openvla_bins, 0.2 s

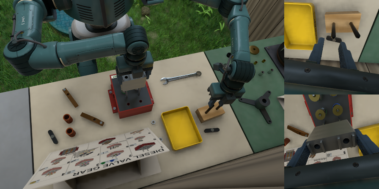R -30 -59 737, -7 41 91, 96 -21 17, 90. L 290 35 802, -5 51 86, 99 -7 10, 32. Base. Camera 881, 5 -43 -90

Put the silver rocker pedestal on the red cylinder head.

128 128 128 128 128 128 181 128 128 128 128 128 128 75 128 128 128
